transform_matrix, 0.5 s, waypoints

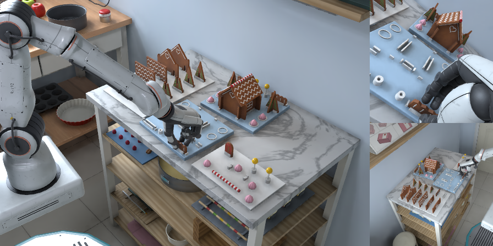R 523 -173 50, 1 0 -100, 100 10 1, 18, tips 22 47 177, 33 86 178, 9 86 178, -14 58 90, -31 56 82. Base. Camera -168 -1126 1031, 48 64 -61, 81 -59 1
matrix: -0.096 0.995 0.014 0.523 0.995 0.096 0.003 -0.173 0.002 0.015 -1.000 0.050; gripper: 0.018; thumb: 0.022 0.047 0.177; index: 0.033 0.086 0.178; middle: 0.009 0.086 0.178; ring: -0.014 0.058 0.090; little: -0.031 0.056 0.082
base: 0.000 0.000 0.000

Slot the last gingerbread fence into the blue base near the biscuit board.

matrix: -0.096 0.995 0.009 0.535 0.995 0.095 0.024 -0.135 0.023 0.011 -1.000 0.083; gripper: 0.019; thumb: 0.022 0.046 0.177; ring: -0.014 0.057 0.094; little: -0.030 0.056 0.084
